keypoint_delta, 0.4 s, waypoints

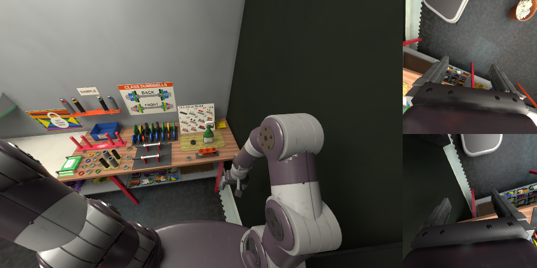R 162 666 300, 0 100 1, -100 0 0, 94. L -402 632 142, 1 100 0, -91 0 -42, 94. Base. Camera 1665, 0 70 71, 100 0 0

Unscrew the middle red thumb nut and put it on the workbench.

R500500501500500499500500499 L500500501500500499500500499 B556506516
